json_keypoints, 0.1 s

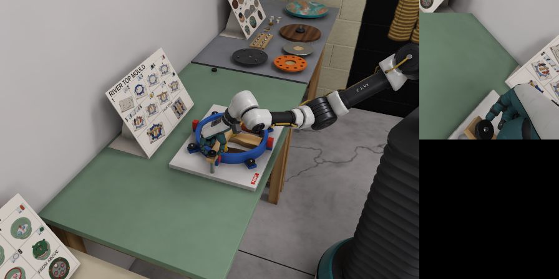R 540 -558 115, 0 0 -100, 66 -76 0, 19, tips 15 23 125, 15 71 125, 7 43 74, -10 40 66, -22 41 58. Base. Camera 1229 200 970, -53 -59 -61, -74 67 -1
{"arm": {"points": [539.5, -558.9, 235.3, 526.7, -543.6, 115.3, 552.3, -573.1, 115.2], "thumb": [15.4, 22.8, 124.7], "index": [14.9, 70.6, 125.4], "middle": [6.5, 43.3, 73.5], "ring": [-10.0, 40.0, 65.7], "little": [-22.0, 40.9, 57.7]}, "base": [0.0, 0.0, 0.000]}

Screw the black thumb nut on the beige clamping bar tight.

{"arm": {"points": [540.2, -559.3, 235.1, 524.9, -546.0, 115.2, 555.0, -571.4, 115.0], "thumb": [15.4, 22.9, 124.8], "index": [14.2, 70.3, 125.3], "middle": [6.5, 43.4, 73.7], "ring": [-10.0, 39.8, 66.0], "little": [-22.0, 39.9, 58.5]}, "base": [0.2, -0.1, 0.000]}
